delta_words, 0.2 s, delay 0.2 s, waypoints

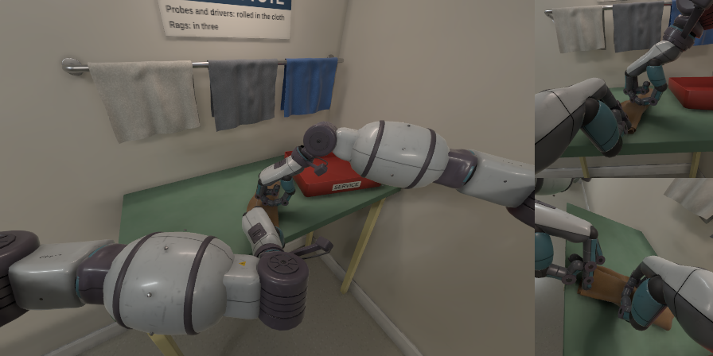R 22 413 483, 0 100 0, -99 0 17, 0, tips 24 51 133, 28 66 136, 9 54 87. L 3 422 393, 17 76 63, 63 41 -66, 0, tips 29 -53 100, 29 -51 150, 8 -54 93. Base. Head -17 33. Camera 437, 0 54 84, 100 0 0

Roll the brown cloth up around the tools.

R away 4 tipaway 0 open 1t501503499i500497498m500500500 L down 5 tipaway 0t501499500i499503498m500500500 B500500500 E499498
